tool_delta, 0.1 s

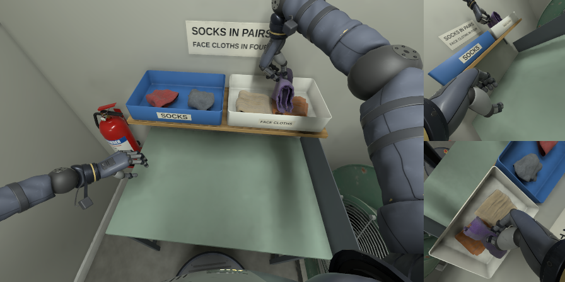R 244 339 554, 66 75 -6, -75 66 8, 2, tips 19 35 125, 21 54 127, 5 51 125, -13 48 122, -28 49 109. L -273 578 320, 37 88 29, -69 47 -56, 40, tips 15 -19 124, 21 -74 126, 4 -74 125, -12 -75 121, -28 -77 109. Base. Head -6 52. Camera 1619, 0 78 62, 100 0 0

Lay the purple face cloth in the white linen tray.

R500516496502500500498t501541479i498476488m500490494r500501500l500500500 L500500500500500500501t500500500i500500500m500500500r500500500l500500500 B500500500 E499500
